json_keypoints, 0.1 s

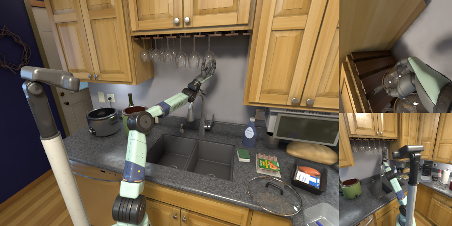R 640 326 1518, 15 2 99, 98 15 -16, 61, tips 16 11 125, 22 85 126, 4 88 125, -13 85 122, -28 86 110. Camera -17 -574 1659, 36 84 -40, 91 -41 -4
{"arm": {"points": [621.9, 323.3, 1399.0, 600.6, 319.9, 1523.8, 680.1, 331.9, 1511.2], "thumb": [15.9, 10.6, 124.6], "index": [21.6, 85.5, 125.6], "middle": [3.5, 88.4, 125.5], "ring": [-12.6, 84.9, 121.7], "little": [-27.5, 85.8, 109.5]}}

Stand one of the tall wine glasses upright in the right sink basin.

{"arm": {"points": [618.8, 320.1, 1406.0, 605.0, 317.8, 1529.7, 669.6, 327.5, 1519.3], "thumb": [16.8, 37.1, 119.6], "index": [20.5, 69.7, 123.6], "middle": [4.7, 76.4, 123.6], "ring": [-12.5, 79.5, 121.7], "little": [-27.6, 82.8, 109.5]}}
